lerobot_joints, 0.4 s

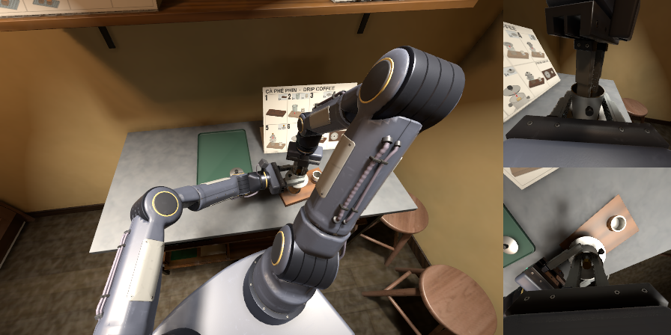R joints 45 12 2 114 -24 42 -156, 296 -460 146, -1 0 -100, -77 -64 1, 21. L joints -34 100 30 55 69 41 40, 297 -458 125, -36 -93 -7, -93 37 1, 55. Torso joints 539. Base. Camera 32 -47 765, 49 -36 -80, -59 -80 0
{"right_j1.pos": 45.1, "right_j2.pos": 12.2, "right_j3.pos": 2.4, "right_j4.pos": 114.3, "right_j5.pos": -23.6, "right_j6.pos": 42.1, "right_j7.pos": -156.4, "right_grip.pos": 19, "left_j1.pos": -33.9, "left_j2.pos": 100.4, "left_j3.pos": 29.8, "left_j4.pos": 55.3, "left_j5.pos": 69.1, "left_j6.pos": 41.1, "left_j7.pos": 40.2, "left_grip.pos": 50, "t1.pos": 538.7, "forward.pos": 0.0, "left.pos": 0.0, "turn_left.pos": 0.0}

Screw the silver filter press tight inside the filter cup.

{"right_j1.pos": 44.7, "right_j2.pos": 12.1, "right_j3.pos": 1.9, "right_j4.pos": 114.4, "right_j5.pos": -23.4, "right_j6.pos": 41.8, "right_j7.pos": -153.7, "right_grip.pos": 10, "left_j1.pos": -33.9, "left_j2.pos": 100.4, "left_j3.pos": 29.8, "left_j4.pos": 55.3, "left_j5.pos": 69.1, "left_j6.pos": 41.1, "left_j7.pos": 40.2, "left_grip.pos": 45, "t1.pos": 538.7, "forward.pos": 0.0, "left.pos": 0.0, "turn_left.pos": 0.0}
